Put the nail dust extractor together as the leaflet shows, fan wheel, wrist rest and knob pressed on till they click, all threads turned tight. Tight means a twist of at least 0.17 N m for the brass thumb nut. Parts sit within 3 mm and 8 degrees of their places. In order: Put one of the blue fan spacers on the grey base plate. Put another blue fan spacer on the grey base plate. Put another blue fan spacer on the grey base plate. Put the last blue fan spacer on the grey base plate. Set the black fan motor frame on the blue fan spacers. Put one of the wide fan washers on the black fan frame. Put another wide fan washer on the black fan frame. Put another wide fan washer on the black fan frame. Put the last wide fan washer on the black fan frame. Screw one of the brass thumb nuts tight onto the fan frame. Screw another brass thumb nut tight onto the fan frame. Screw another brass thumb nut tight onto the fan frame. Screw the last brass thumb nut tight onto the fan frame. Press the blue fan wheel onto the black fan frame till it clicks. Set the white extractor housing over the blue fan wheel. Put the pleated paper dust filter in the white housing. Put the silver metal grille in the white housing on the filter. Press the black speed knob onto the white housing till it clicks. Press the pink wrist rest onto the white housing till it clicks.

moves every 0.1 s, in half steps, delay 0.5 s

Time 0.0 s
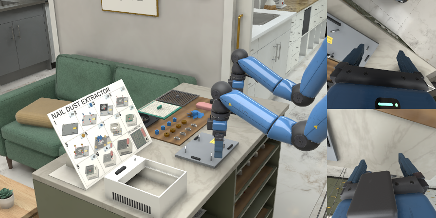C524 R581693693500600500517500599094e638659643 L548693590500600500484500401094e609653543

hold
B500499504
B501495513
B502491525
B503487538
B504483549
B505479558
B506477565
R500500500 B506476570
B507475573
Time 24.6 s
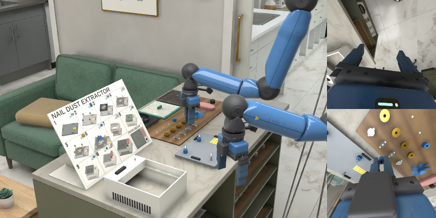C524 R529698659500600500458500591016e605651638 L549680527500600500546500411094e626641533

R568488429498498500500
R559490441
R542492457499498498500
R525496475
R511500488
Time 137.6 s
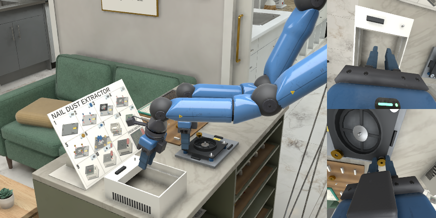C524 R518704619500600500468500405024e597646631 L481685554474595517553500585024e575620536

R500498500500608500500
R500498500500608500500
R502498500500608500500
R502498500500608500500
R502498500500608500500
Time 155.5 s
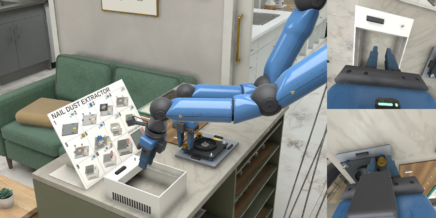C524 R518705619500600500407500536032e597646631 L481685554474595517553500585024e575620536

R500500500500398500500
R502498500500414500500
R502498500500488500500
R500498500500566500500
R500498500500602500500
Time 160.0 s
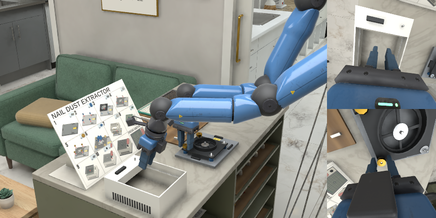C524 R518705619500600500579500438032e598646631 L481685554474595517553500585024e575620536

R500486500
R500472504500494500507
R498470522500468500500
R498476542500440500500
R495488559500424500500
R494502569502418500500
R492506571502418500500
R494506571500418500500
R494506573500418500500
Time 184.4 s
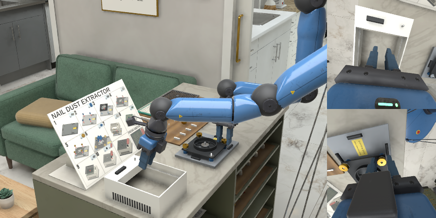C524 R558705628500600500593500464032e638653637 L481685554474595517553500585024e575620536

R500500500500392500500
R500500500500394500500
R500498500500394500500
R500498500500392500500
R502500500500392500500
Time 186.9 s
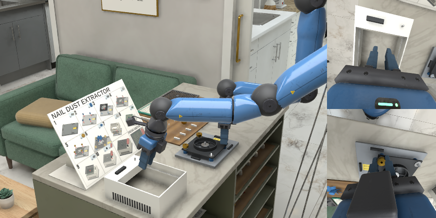C524 R558704628500600500465500406022e637653637 L481685554474595517553500585024e575620536

R500500500500608500500
R500500500500608500500
R500500500500608500500
R500500500500608500500
R500500500500608500500
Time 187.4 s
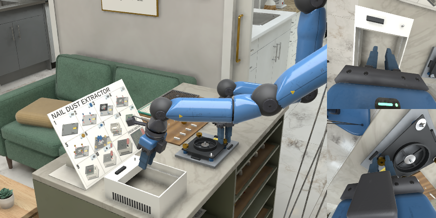C524 R558704628500600500401500483022e637653637 L481685554474595517553500585024e575620536

R500500500500608500500
R500500500500608500500
R500500500500608500500
R500500500500608500500
R500500500500608500500
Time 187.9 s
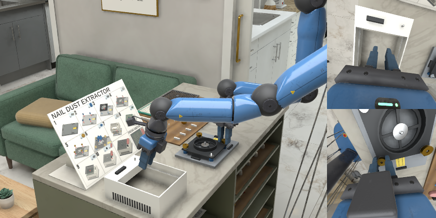C524 R558705628500600500436500577022e638653637 L481685554474595517553500585024e575620536

R500500500500608500500
R500500500500608500500
R500500500500608500500
R500500500500608500500
R500500500500608500500
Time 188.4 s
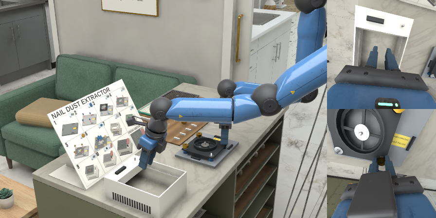C524 R558705628500600500534500594022e638653637 L481685554474595517553500585024e575620536

R500500500500608500500
R500500500500608500500
R500500500500608500500
R500500500500608500510
R500500500500608500500
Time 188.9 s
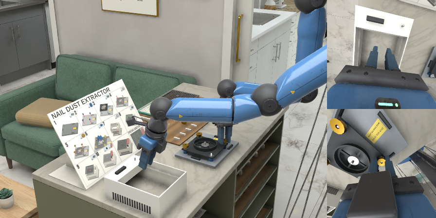C524 R558705628500600500598500518022e638653637 L481685554474595517553500585024e575620536

R500500500500600500500
R500500500500560500500
R500500500500520500500
hold
hold
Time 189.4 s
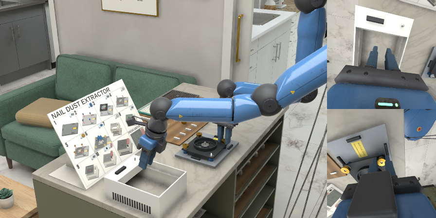C524 R558705628500600500565500424022e637653637 L481685554474595517553500585024e575620536

hold
hold
R502498500500456500500
R502498500500412500500
R500500500500400500500
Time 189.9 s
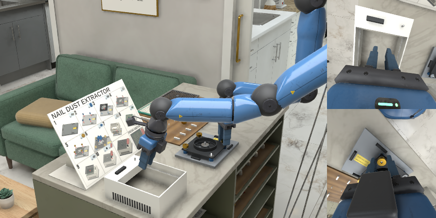C524 R558705628500600500532500405032e637653637 L481685554474595517553500585024e575620536

R500500500500398500500
R500500500500398500500
R500500500500398500500
R500500500500398500500
R502500500500398500500
R502498500500400500500
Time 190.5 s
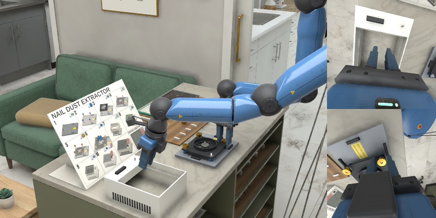C524 R558705628500600500587500451032e637653637 L481685554474595517553500585024e575620536

R500498500500400500500
R500500500500398500500
R500500500500398498500
R500500500500398498500
R500500500500398500500
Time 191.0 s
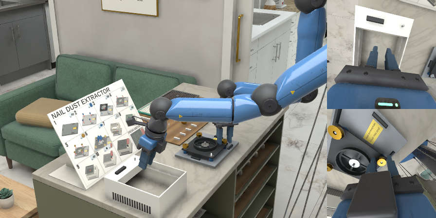C524 R558705628500600500589500545032e638653637 L481685554474595517553500585024e575620536

R500500500500398500500
R500498500500398500500
R500498500500400500500
R502500500500400500500
R502500500500398500500
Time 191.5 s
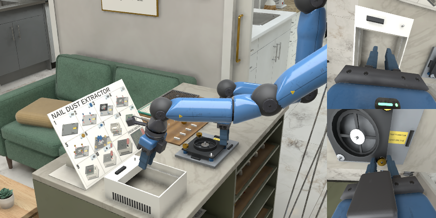C524 R558705628500600500511500599032e637653637 L481685554474595517553500585024e575620536

R500500500500398500500
R500500500500398500500
R500498500500398500500
R500498500500400500500
R500500500500400500500
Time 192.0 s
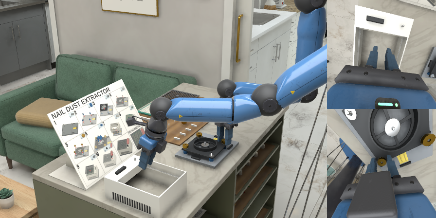C524 R558705628500600500423500564032e638653637 L481685554474595517553500585024e575620536

R500500500500398500500
R500500500500398500480
R500500500500398500500
R500498500500412500500
R500498500500488500500
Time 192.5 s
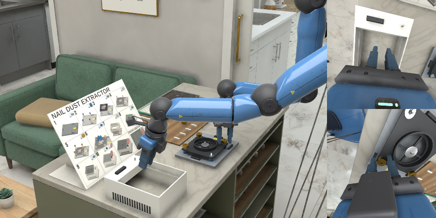C524 R558705628500600500404500473032e637653637 L481685554474595517553500585024e575620536

R500498500500568500500
R500498500500600500500
R500498500500608502500
R500498500500608502500
R500498500500608500500
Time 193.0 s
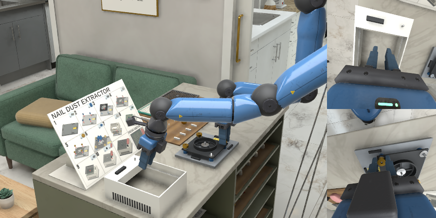C524 R558705628500600500443500418024e637653637 L481685554474595517553500585024e575620536

R500498500500606500500
R500498500500606500500
R500498500500608500500
R500498500500608500500
R500498500500608500500
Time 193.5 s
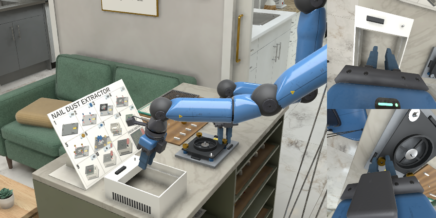C524 R558705628500600500400500505024e637653637 L481685554474595517553500585024e575620536

R500498500500608500500
R500498500500606500500
R500498500500608500500
R500498500500608500500
R500498500500606500500
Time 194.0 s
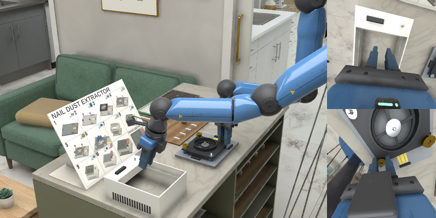C524 R558705628500600500453500588024e637653637 L481685554474595517553500585024e575620536

R500498500500606500500
R500498500500608500500
R500498500500608500500
R500498500500608500500
R500498500500608500500
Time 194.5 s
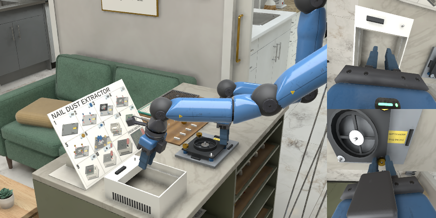C524 R558705628500600500552500585024e638653637 L481685554474595517553500585024e575620536

R500498500500608500500
R500498500500608500500
R500498500500602500500
R500498500500564500500
R500498500500524500500
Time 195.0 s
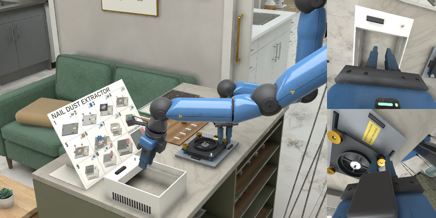C524 R558705628500600500600500499023e638653637 L481685554474595517553500585024e575620536

hold
hold
hold
R500500500500530500500
R500500500500554500500
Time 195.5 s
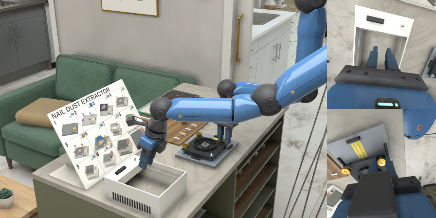C524 R558705628500600500577500436024e638653637 L481685554474595517553500585024e575620536

R500500500500540500500
hold
hold
hold
hold
R500500500500500500510
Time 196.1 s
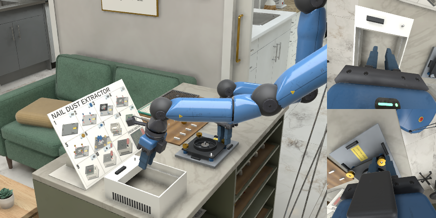C524 R558705628500600500559500419024e638653637 L481685554474595517553500585024e575620536

R500500500500500500509
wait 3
R502498500
hold
hold
R500500500
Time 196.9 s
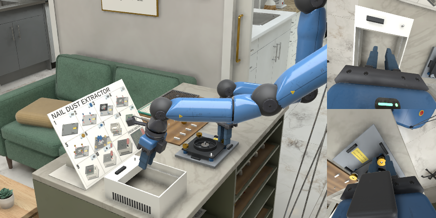C524 R558705628500600500557500418034e637653637 L481685554474595517553500585024e575620536

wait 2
R500486500
R498472504500496500507
R488470521500472500500
R474476542500448500500
R463486559500434500500
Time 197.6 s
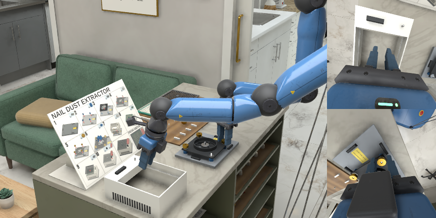C524 R558705628500600500557500418033e638653637 L481685554474595517553500585024e575620536

R456496570502426500500
R452502574502424500500
R452504576500424500500
R454506574500422500500
R454508574502422500500
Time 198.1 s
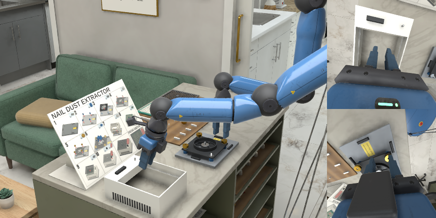C524 R553698636500600499581500442040e632653636 L481685554474595517553500585024e575620536

R452508574502424502500
R452508574500424502500
R454510574500422500500
R454510574502422500500
R452508574502424502500
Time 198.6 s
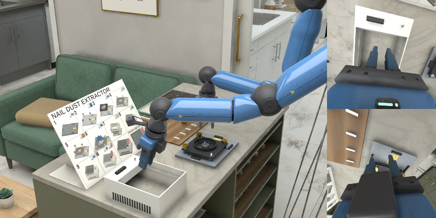C524 R540700657501600499599500512040e617652640 L481685554474595517553500585024e575620536

R454508572500426502500
R463506561500436500500
R472504547502452500500
R482502528502470502500
R491500511500486502500
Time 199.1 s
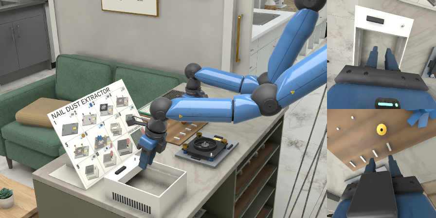C524 R526703678500600500565500576040e601647649 L481685554474595517553500585024e575620536

R498498504500494500500
R500498500
hold
R500500500
hold
